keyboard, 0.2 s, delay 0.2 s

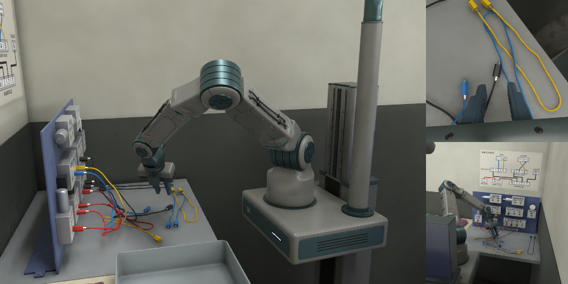R -172 466 1259, 12 85 51, 97 1 -23, 28. Base. Camera 555, 0 23 97, 100 1 0

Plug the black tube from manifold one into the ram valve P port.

> d1 f13 w9
